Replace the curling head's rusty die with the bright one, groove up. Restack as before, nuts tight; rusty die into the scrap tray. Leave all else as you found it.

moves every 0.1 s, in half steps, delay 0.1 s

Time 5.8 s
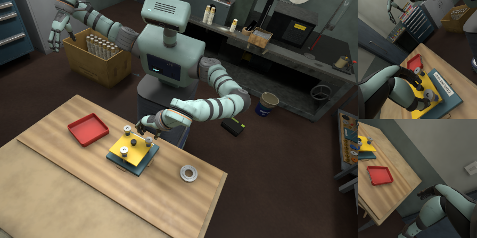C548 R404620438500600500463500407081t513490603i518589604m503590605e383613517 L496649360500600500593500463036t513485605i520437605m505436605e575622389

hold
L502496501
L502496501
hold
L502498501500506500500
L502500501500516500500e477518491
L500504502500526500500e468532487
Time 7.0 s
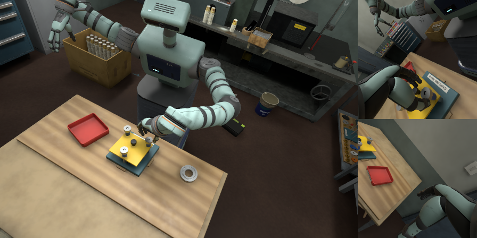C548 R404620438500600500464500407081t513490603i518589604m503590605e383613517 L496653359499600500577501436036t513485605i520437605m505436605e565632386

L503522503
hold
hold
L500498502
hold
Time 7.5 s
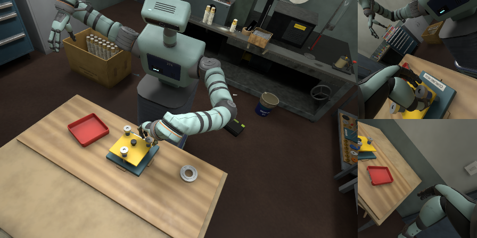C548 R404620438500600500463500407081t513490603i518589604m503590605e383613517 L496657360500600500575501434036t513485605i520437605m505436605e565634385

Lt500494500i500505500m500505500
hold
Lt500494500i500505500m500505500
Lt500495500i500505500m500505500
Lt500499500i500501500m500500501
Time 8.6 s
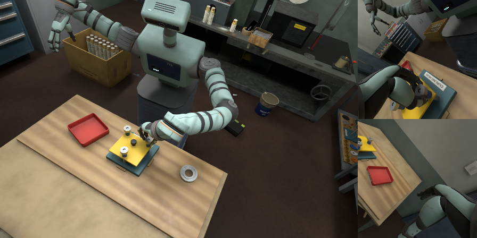C548 R404620438500600500464500407081t513490603i518589604m503590605e383613517 L496657359500600500582500442020t512477604i520444605m505443604e567635386

L505496503498424500500t502485496i499508498m500506498
L502496501500422500500
L502496501500422502500t503485496m499507498
L502496501499440502500
L502496501500472502500
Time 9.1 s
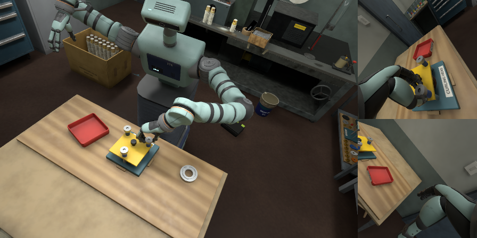C548 R404620438500600500463500407081t513490603i518589604m503590605e383613517 L496657359500600500599500514020t512476604i520443605m505443604e584632389

hold
L502496500500500500500
hold
L496496501t501493498i499505499m500503499
L483496498t499500500i500501500m500499500
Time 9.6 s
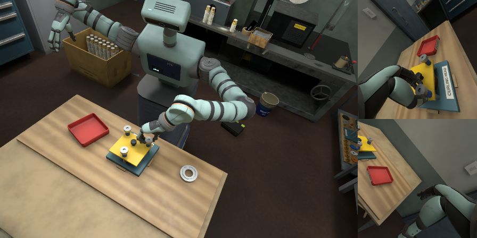C548 R404620438500600500464500407081t513490603i518589604m503590605e383613517 L496657359500600500599500516020t513476604i520444605m505444604e584632389

L483496516t499500500i500498500m500498500
L495496550t499498499i500496500m500496500
L514496542i500497500m500498500
L535496490t501500499
L532498443t501502501m500499501
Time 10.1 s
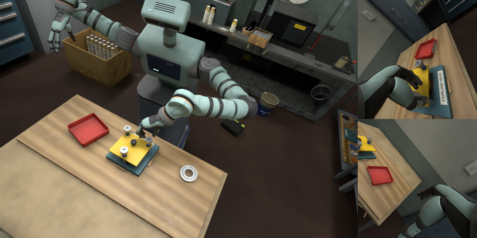C548 R404620438500600500463500407081t513490603i518589604m503590605e383613517 L497657364500600500599500516026t511479604i520442605m505439605e587631390

L510500420i500499500m500502500
L490502449m500507499
L472500513i499504500m500502500
L474494562i500501500
L495492583m500499500e525484510
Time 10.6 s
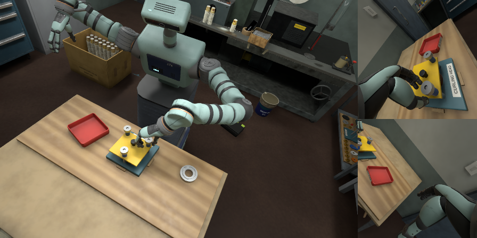C548 R404620437500600500464500407081t513490603i518589604m503590605e383613517 L494657359500600500599500516030t508484605i520441605m505441605e582632389

L519494555t505497499
L536496487
L529500440
L507502418t500501500
L489502447t499500500i499502500m499508499
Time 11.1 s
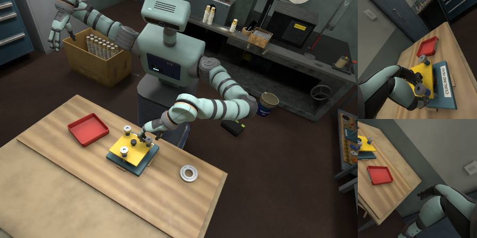C548 R404620439500600500463500407081t513490603i518589604m503590605e383613517 L498656358500600500599500516031t513481604i521436606m506437606e586631390

L472498513m500502500
L476494563
L497494583
L517494554t504497500
L534496488
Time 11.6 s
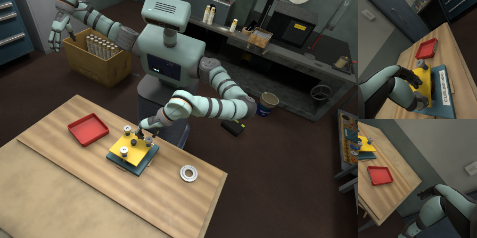C548 R404620438500600500464500407081t513490603i518589604m503590605e383613517 L495657365500600499599500516029t511482604i520441605m505441605e584630390

L529500440
L509500418
L489500447m499507499
L472498513
L476494563m500501500
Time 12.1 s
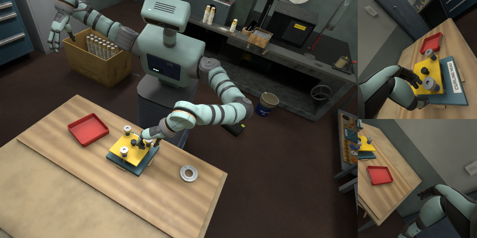C548 R404620437500600501464501407081t513490603i518589604m503590605e383613517 L495657355500600501599500516027t512481604i520440605m505441605e581632389

L497494583
L517494554m500499500
L534496488t502498500
L529500440
L507500418
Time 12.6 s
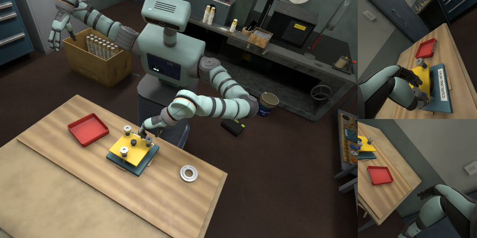C548 R404620439500600500463500407081t513490603i518589604m503590605e383613517 L498656360500600500599500516032t513481604i521438606m506434607e586631390

L488500447m499507498
L472498513e476490493
L476496563m500501500
L499494582
L519494553
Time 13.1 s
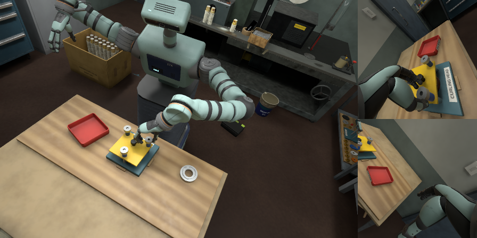C548 R404620438500600500464500407081t513490603i518589604m503590605e383613517 L494657361500600500599500516031t510484605i520440605m505441605e582630389

L534496488
L529500440
L507500418
L489502447m499507498
L472498513
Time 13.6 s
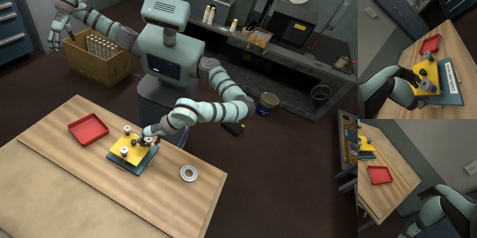C548 R404620438500600500463500407081t513490603i518589604m503590605e383613517 L496657353500600501599500516028t513481604i520440605m506440605e582631389

L476494563498500500500m499500500
L497494583m500499500
L519494553
L534496488
L528500438
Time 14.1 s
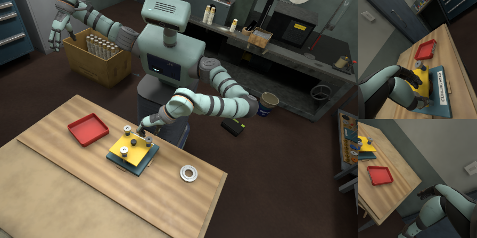C548 R404620439500600500464500407081t513490603i518589604m503590605e383613517 L497656364500600500599500516029t513481604i520440605m506438605e587630391

L507500418m499502500
L488500449500500498500m499507499
L472498513
L476496563m500501500
L497494583
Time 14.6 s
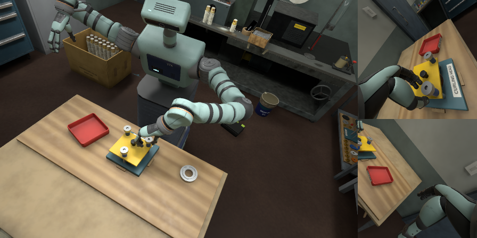C548 R404620437500600500464500407081t513490603i518589604m503590605e383613517 L494656359501600500599499516031t509484604i520440605m505441605e582631389

L519494553
L536498485
L528500438
L507500418
L488500449
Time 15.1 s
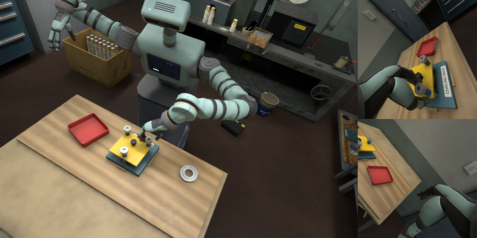C548 R404620439500600500463500407081t513490603i518589604m503590605e383613517 L498656358500600500599500515032t513481604i521436606m506437606e586631390

L473498515e478490495
L476494563
L497494583
L518496551
L536496485
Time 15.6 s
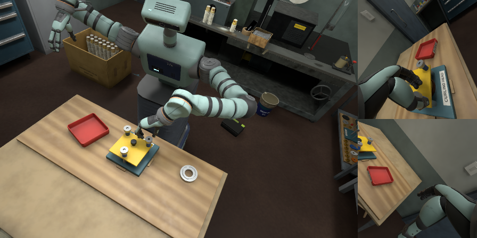C548 R404620438500600500464500407081t513490603i518589604m503590605e383613517 L495656366500600499599500516028t512482604i520440605m505441605e586629391

L529498440
L508500420
L489502447500500500500
L472498513
L476494563
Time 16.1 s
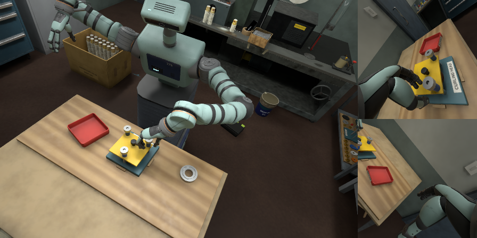C548 R404620437500600501464501407081t513490603i518589604m503590605e383613517 L495656355500600501599500515028t513481604i520440605m505441605e581631389

L497494583
L512496551
L514498482
L511500452
L506502472
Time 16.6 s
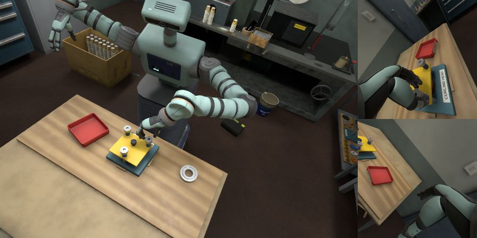C548 R404620438500600500463500407081t513490603i518589604m503590605e383613517 L496656362500600500599500515028t513481604i520440605m505441605e585630390

hold
hold
hold
hold
hold
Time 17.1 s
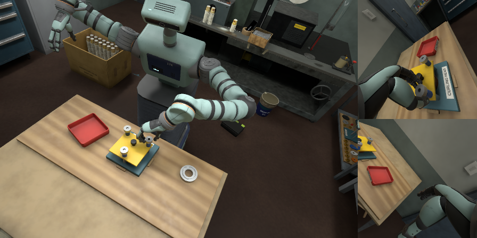C548 R404620438500600500464500407081t513490603i518589604m503590605e383613517 L496656360500600500599500515028t513481604i520440605m505441605e584631390

L500496500500492500500t500498500i500503500m500503500
L500496502500478500500i500501500m500501500
L501496504500444500500t500494499i500503499m500503499
L501496504500410500500t501491498i500504499m500504499
L501496504498396500500t501490498i499505499
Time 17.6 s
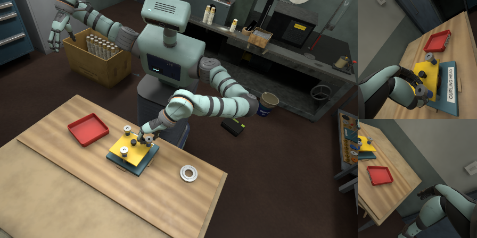C548 R404620438500600500464500407081t513490603i518589604m503590605e383613517 L496656359501600501585499553022t513477604i520442605m505443605e586625391

L500496502498392500500i499505499m500505498
L500496502500392500500t500492498m500506498
L500496502500392500500i500506499
L500496502498390500500t500491498
L500496502498390499500
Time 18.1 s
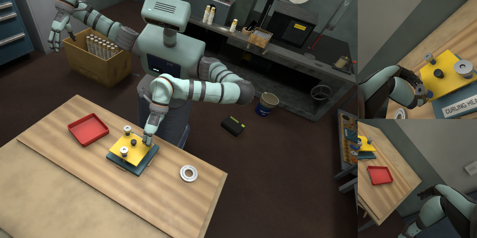C548 R404620438500600500463500407081t513490603i518589604m503590605e383613517 L496656359499600501499499600021t513477604i520444605m506444605e571611392

L502494501500392498500
L502496501500392498500e389440535
L502496501500394498500e382444547
L503494503500402498500e381450561
L504472501498446500500e423462549
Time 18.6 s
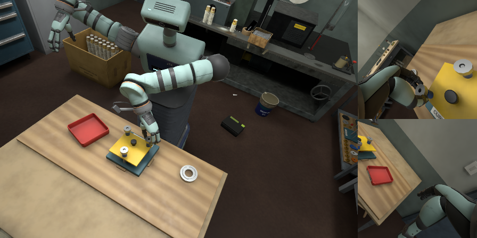C548 R404620438500600500463500407081t513490603i518589604m503590605e383613517 L496656360500600501420500560021t513478604i520444605m506444605e548597400

L508450498498498500500
L520460491500542500500
L530484480500572500500
L538516470500586500500
L545544465500588500500
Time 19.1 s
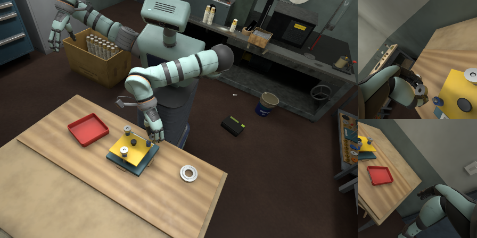C548 R404620438500600500464500407081t513490603i518589604m503590605e383613517 L501651355500600500443500582021t513477604i520444605m506444605e556593402

L545566465500586500500
L540582470500582502500
L530586480500574502500
L522582489500562500500
L511564495500538500500
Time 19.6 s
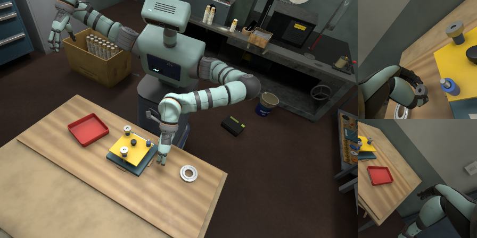C548 R404620438500600500464500407081t513490603i518589604m503590605e383613517 L509670348501600500506500600021t513477604i520444605m506444605e580609395

L504542501500516502500
L501520504
hold
L502498501
hold
Lt501492498i499503499m500503499
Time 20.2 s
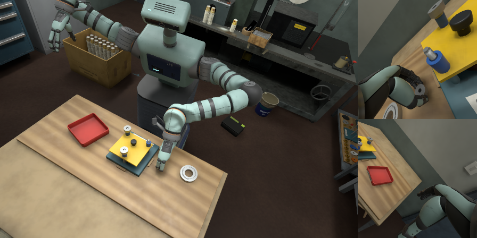C548 R404620438500600500464500407081t513490603i518589604m503590605e383613517 L510678348500600500519500598021t513477604i520444605m506444605e584616393

Lt500497500i500501500m500501500
Lt500501500i500499500m500499500
Lt500501500i500499500m500499500
Lt500502500i500498500m500498500
Lt500502500i500498500m500498500
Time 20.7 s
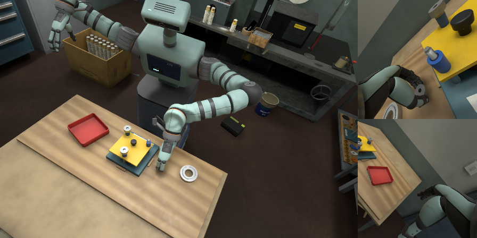C548 R404620438500600500464500407081t513490603i518589604m503590605e383613517 L510678347500600500519500598024t513479604i521443605m506442605e584616393

Lt500505500i500495500m500495500
Lt500505500i500495500
hold
Lm500498500
L500494502
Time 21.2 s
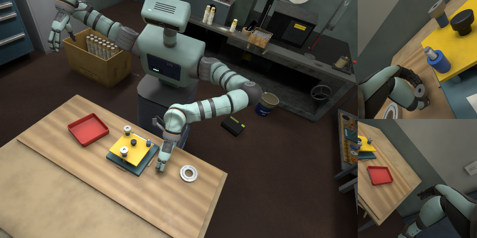C548 R404620438500600500464500407081t513490603i518589604m503590605e383613517 L510678347500600500519500598034t513484604i521437605m506437605e584616393

L500470502500508500500
L497440505500520500500
L488424511500546500500
L479422517500572500500i499500500
L467428524500586500500
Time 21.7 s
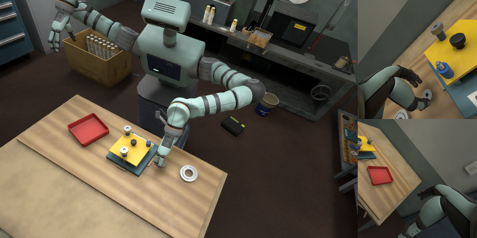C548 R404620438500600500464500407081t513490603i518589604m503590605e383613517 L509668348500600500536500593035t513485604i521437605m506436605e588614396

L454432530500590502500
L443440536502590501500
L436448542502590500500
L431458545500590500500e434512474
L431466545500590502500
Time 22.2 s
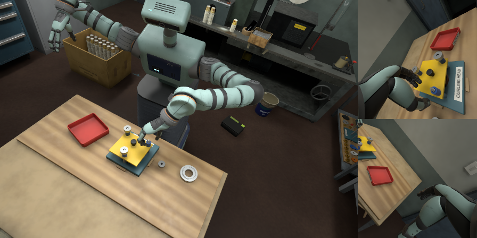C548 R404620438500600500463500407081t513490603i518589604m503590605e383613517 L493650358501600500596499528035t513485604i520437605m506436605e580616392

L436478544500588502500
L442490541500588500500
L453500534500590500500e389548481
L463512527500588500500e384562488
L477530518500572500500e403558496
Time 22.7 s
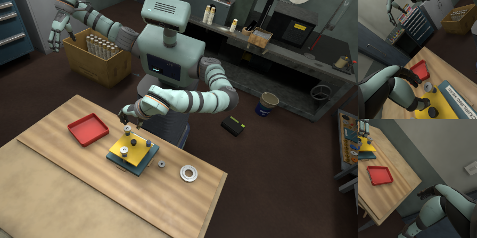C548 R404620438500600500463500407081t513490603i518589604m503590605e383613517 L477647368500600500584500446035t513485604i520437605m506436605e553626387

L488544509500552500500e429552503
L497540505500530500500e460544503
L503532503e484532500
L505518503
hold
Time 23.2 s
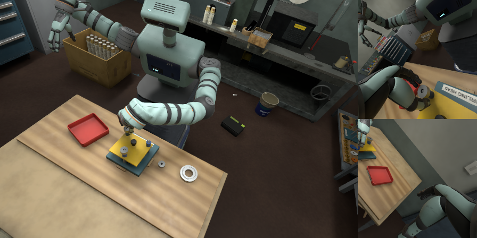C548 R404620438500600500464500407081t513490603i518589604m503590605e383613517 L474657370500600500561500421035t513485604i520437605m506436605e544636387

hold
L504496501
L507496503
L507496503
hold
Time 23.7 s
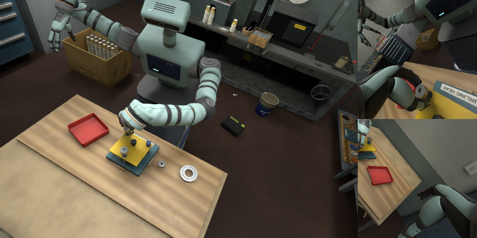C548 R404620438500600500463500407081t513490603i518589604m503590605e383613517 L475657370500600500561500421035t513485604i520437605m506436605e545636387

hold
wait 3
L505498503
hold
hold
hold
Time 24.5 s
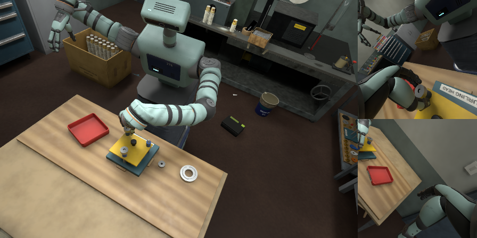C548 R404620438500600500464500407081t513490603i518589604m503590605e383613517 L475657370500600500561500421035t513485604i520437605m506436605e545636387

Lt500495500i500505500m500505500
hold
Lt500495500m500505500
Lt500496500i500505500m500505500
Lt500496500m499500500
Lt500498500i500501500m500501500
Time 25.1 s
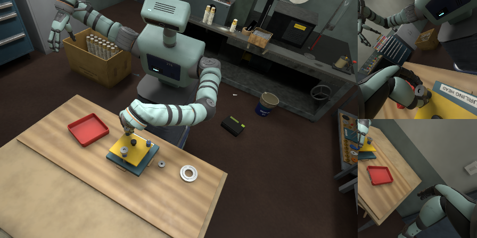C548 R404620438500600500463500407081t513490603i518589604m503590605e383613517 L475657370500600500561500421023t513478605i520443605m506442606e545636387

Lt500494498i500502499m500503498
Lt501490497i499504499m500506498
L504496501500482500500
L502496501500452500500t501491497i499506498m499507498
L502496501498430500500t500490497i500507498m499508498
L504496501498422500500t500488497m500508498
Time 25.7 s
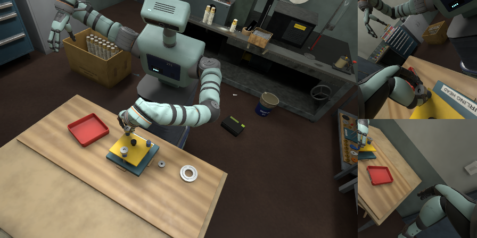C548 R404620438500600500464500407081t513490603i518589604m503590605e383613517 L475657370501600500583499444020t514476604i520444605m505442605e554638385

L504496501500422502500t500486496i499507498m500509497
L504496499500422502500t501486496i499508498m500510497
L504496499500438502500
L504496499499470502500
hold
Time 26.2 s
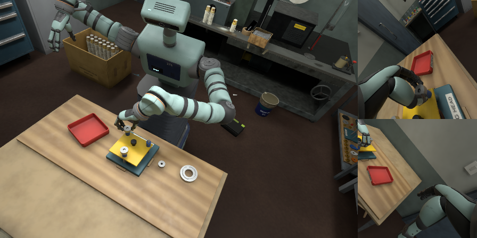C548 R404620438500600500463500407081t513490603i518589604m503590605e383613517 L475657371500600500600500497019t514475604i521445605m506442605e565636385

hold
hold
L492496500t500493498i499504499m499505498
L483494506t499500500i500501500m500501500
L496494534t500499499i500498500m500497500
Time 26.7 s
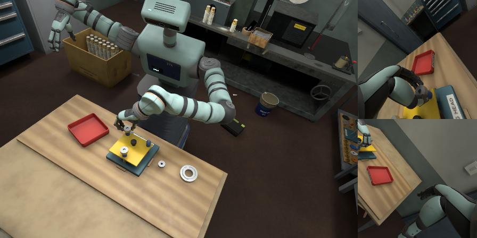C548 R404620438500600500464500407081t513490603i518589604m503590605e383613517 L474657371500600500600500498020t514479604i520446605m505445605e565636385

L514496552t500497499i501496500m501495501
L529496512t501500499i500496500
L529496456502500500500t500503500i500497500m500498500
L506498429t499503501i499498501m499500500
L485500429
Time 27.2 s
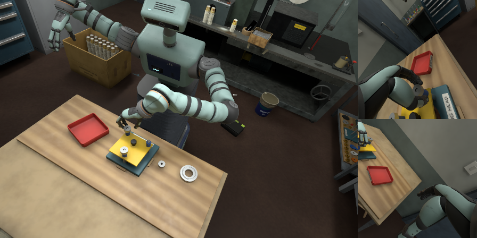C548 R404620439500600500463500407081t513490603i518589604m503590605e383613517 L476656369500600500600500497031t513480604i522436606m506436606e566636385

L477500481m499505499
L478498546
L500494578
L523492573m500499500
L531496517t503497500m500499500
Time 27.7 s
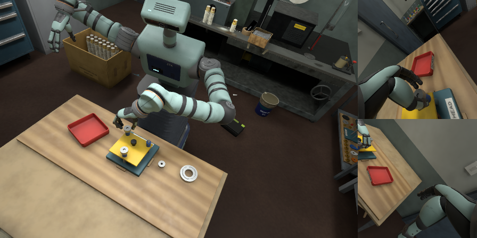C548 R404620438500600500464500407081t513490603i518589604m503590605e383613517 L475656376500600499600500498028t512482605i520441606m505441605e567635385

L528498454t501499500i500499500
L505498425
L484500426m498508499
L477500481i498506499
L479498548498500500500m500502500
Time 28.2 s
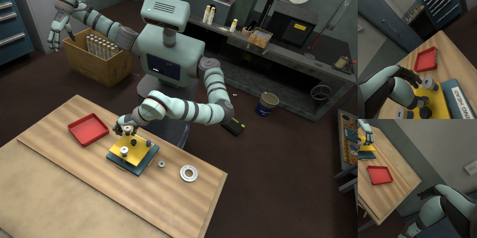C548 R404620437500600501464501407081t513490603i518589604m503590605e383613517 L474657365500600501600500497028t513481605i520440606m505440605e562636385

L500494578i500501500
L523494573
L530496515
L528496452
L505498425
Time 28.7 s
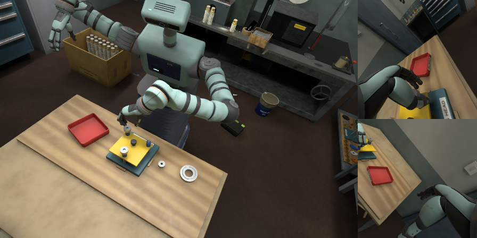C548 R404620439500600500463500407081t513490603i518589604m503590605e383613517 L477656373500600500600500497031t513481605i520441606m507434607e568636386

L485500428
L477500481
L478498546
L500494578
L523494573
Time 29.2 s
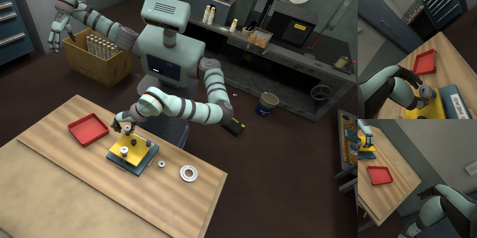C548 R404620438500600500464500407081t513490603i518589604m503590605e383613517 L473656373500600500600500497030t510483605i520440606m505441606e564635385

L532496515
L528498452
L505500425
L484500426m498507498
L477500481m499505499
